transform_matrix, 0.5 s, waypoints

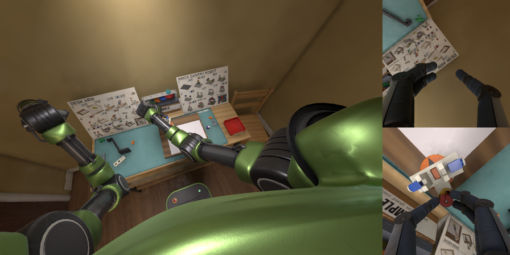R 637 30 115, 0 0 -100, -76 65 0, 20, tips 0 -21 144, 12 15 145, -12 18 146. L 634 445 422, 63 21 -75, 40 74 54, 36, tips 0 27 145, 12 -26 146, -12 -26 146. Base. Camera 98 -20 890, 47 -17 -87, -33 -94 0
right matrix: -0.650 -0.760 -0.002 0.637 -0.760 0.650 0.005 0.030 -0.002 0.004 -1.000 0.115; gripper: 0.020; thumb: 0.000 -0.021 0.144; index: 0.012 0.015 0.145; middle: -0.012 0.018 0.146
left matrix: -0.668 0.398 0.629 0.634 0.638 0.741 0.208 0.445 -0.384 0.540 -0.749 0.422; gripper: 0.036; thumb: 0.000 0.027 0.145; index: 0.012 -0.026 0.146; middle: -0.012 -0.026 0.146
base: 0.000 0.000 0.000

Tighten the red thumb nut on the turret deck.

right matrix: 0.060 -0.998 0.004 0.638 -0.998 -0.060 0.002 0.032 -0.002 -0.004 -1.000 0.115; gripper: 0.023; thumb: 0.000 -0.024 0.145; index: 0.012 0.018 0.147; middle: -0.012 0.013 0.146
left thumb: 0.000 0.026 0.145
